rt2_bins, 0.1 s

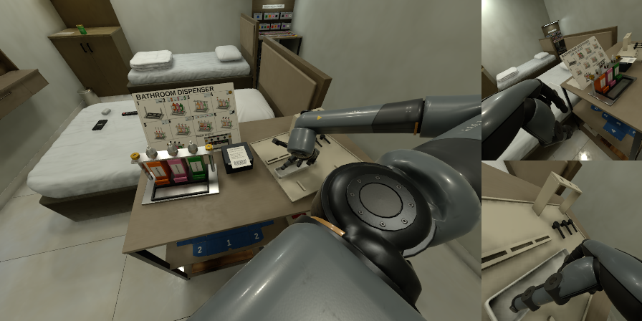R 299 -512 54, -6 -2 -100, 12 -99 2, 83, tips 62 -14 114, 23 37 112, 6 134 117, -13 38 60. L 617 356 304, -16 -30 -94, -68 72 -12, 12, tips 17 -26 124, 25 -67 125, 6 -44 75, -13 -40 66. Base. Head -38 48. Camera 112 -48 565, 53 -41 -74, -62 -79 0

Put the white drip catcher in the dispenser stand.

0 128 128 128 128 128 128 38 128 128 128 128 127 126 128 128 128 128 128 128 128 128 128 128 128 128 222 128 128 128 128 128 128 128 128 128 128 128 128 128 128 128 128 128
